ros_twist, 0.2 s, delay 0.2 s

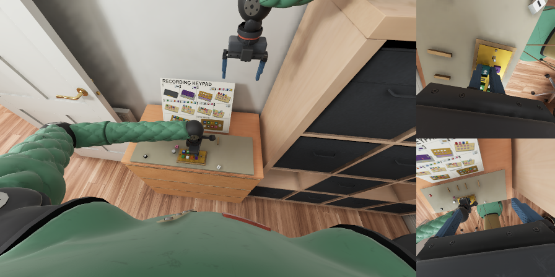R 637 -61 461, 0 0 -100, 0 -100 0, 110. L 521 109 53, 0 0 -100, -100 3 0, 18. Camera 134 8 803, 54 5 -84, 10 -100 0

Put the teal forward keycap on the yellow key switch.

right_twist: {linear: {x: 0.000, y: 0.000, z: 0.000}, angular: {x: 0.00, y: 0.00, z: 0.00}}
right_gripper: {position: 0.110}
left_twist: {linear: {x: 0.001, y: -0.002, z: 0.001}, angular: {x: 0.00, y: 0.00, z: 0.00}}
left_gripper: {position: 0.028}
